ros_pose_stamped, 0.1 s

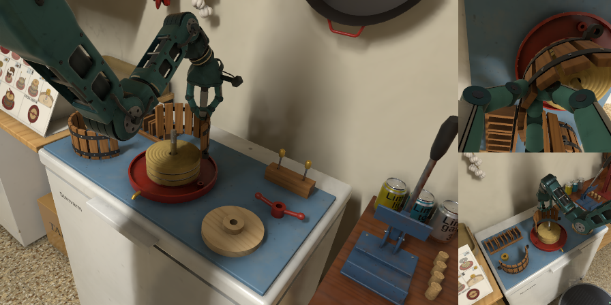R 557 -39 189, -1 2 -100, -85 53 2, 2, tips 0 -15 152, 5 3 150, -5 3 149. Base. Camera -188 -418 611, 78 30 -54, 41 -91 8
pose: {position: {x: 0.5575, y: -0.0393, z: 0.1886}, orientation: {x: 0.484, y: -0.875, z: -0.011, w: 0.001}}
gripper: {position: 0.0016}
thumb: {thumb_x: 0.0000, thumb_y: -0.0149, thumb_z: 0.1522}
index: {index_x: 0.0052, index_y: 0.0030, index_z: 0.1498}
middle: {middle_x: -0.0055, middle_y: 0.0032, middle_z: 0.1492}
base: {forward: 0.0000, left: 0.0000, turn_left: 0.000}

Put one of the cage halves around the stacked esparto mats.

pose: {position: {x: 0.5505, y: -0.0391, z: 0.1735}, orientation: {x: 0.481, y: -0.876, z: -0.012, w: -0.003}}
gripper: {position: 0.0356}
thumb: {thumb_x: 0.0000, thumb_y: 0.0181, thumb_z: 0.1301}
index: {index_x: -0.0267, index_y: -0.0159, index_z: 0.1179}
middle: {middle_x: 0.0253, middle_y: -0.0147, middle_z: 0.1193}
base: {forward: -0.0001, left: 0.0000, turn_left: 0.000}
